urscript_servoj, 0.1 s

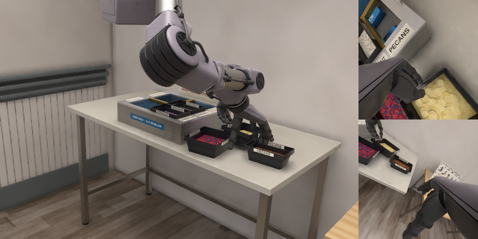R joints -38 54 127 -153 42 -157, 270 -281 1014, 0 0 -100, 97 25 0, 96, tips 15 -12 123, 26 105 124, 5 106 125, -16 106 122, -40 102 103. L joints 29 0 49 3 -84 110, 532 246 891, 12 -61 -78, 34 -71 61, 13, tips 15 -33 125, 22 -59 126, 5 -62 126, -12 -63 121, -31 -62 110. Torso joints 670. Base. Camera -307 -1183 1427, 35 88 -31, 93 -36 4
servoj([-0.6680, 0.9414, 2.2123, -2.6768, 0.7384, -2.7452]) # right
rq_move(0) # right
set_thumb([0.015, -0.012, 0.123]) # right
set_index([0.026, 0.105, 0.124]) # right
set_middle([0.005, 0.106, 0.125]) # right
set_ring([-0.016, 0.106, 0.122]) # right
set_little([-0.040, 0.102, 0.103]) # right
servoj([0.5088, -0.0010, 0.8529, 0.0579, -1.4689, 1.9129]) # left
rq_move(221) # left
set_thumb([0.015, -0.033, 0.125]) # left
set_index([0.022, -0.059, 0.126]) # left
set_middle([0.005, -0.062, 0.126]) # left
set_ring([-0.012, -0.063, 0.121]) # left
set_little([-0.031, -0.062, 0.110]) # left
set_torso([0.670])
set_base([0.000, 0.000, 0.0000])

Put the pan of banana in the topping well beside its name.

servoj([-0.6679, 0.9433, 2.2121, -2.6760, 0.7379, -2.7440]) # right
servoj([0.5367, -0.0010, 0.7548, 0.0577, -1.3974, 1.9097]) # left
rq_move(246) # left
set_thumb([0.015, -0.037, 0.125]) # left
set_index([0.021, -0.055, 0.125]) # left
set_middle([0.005, -0.056, 0.126]) # left
set_ring([-0.012, -0.059, 0.121]) # left
set_little([-0.030, -0.056, 0.109]) # left
set_base([0.000, 0.000, -0.0003])
